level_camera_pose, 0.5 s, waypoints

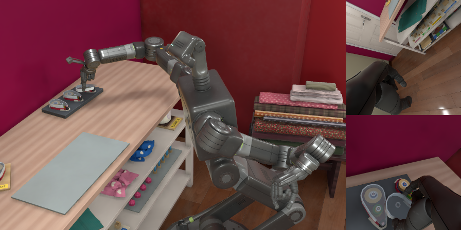R -467 1044 2065, -20 98 -5, -23 1 97, 35, tips 14 13 124, 16 80 126, 7 45 63, -10 43 56, -22 42 51. L 343 1019 1140, -4 91 -41, 100 0 -10, 12, tips 15 -27 124, 16 -65 126, 7 -44 74, -10 -40 66, -21 -39 59. Base. Camera 1941, -1 51 86, 100 1 0
R383761766480598495477501597035t500500500i500500500m500500500r500500500l500500500 L586755535496591459600500490012t500500500i500500500m500500500r500500500l500500500 B500500500

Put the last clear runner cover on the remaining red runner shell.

R380761779479598504517500599019t501511499i501489499m500499500l501499501 Lm500500499l501500499
